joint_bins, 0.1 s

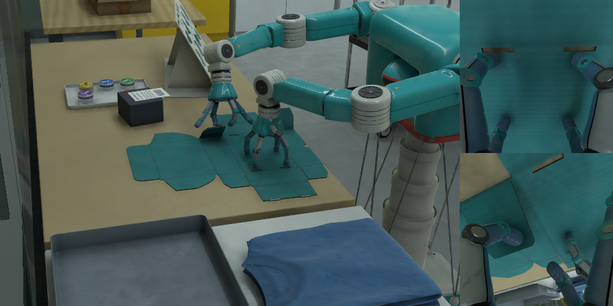R joints 89 18 -71 32 -71 73 96, 626 -31 859, 1 45 -89, -37 83 41, 42, tips 0 -29 113, 95 0 109, 0 27 111, -94 0 110. L joints 80 27 -68 71 -100 89 103, 536 88 814, 0 0 -100, 71 71 0, 105, tips 0 59 123, 60 0 123, 0 -59 123, -59 0 123. Torso joints 357. Base. Camera 1047 1610 1629, -23 -86 -45, -97 25 2

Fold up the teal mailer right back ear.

127 121 128 119 128 126 124 86 128 128 128 128 128 128 128 128 128 128 128 128 128 128 128 128 128 128 128 183 128 128 128 128 128 127 128 128 128 128 128 128 128 128 128 128
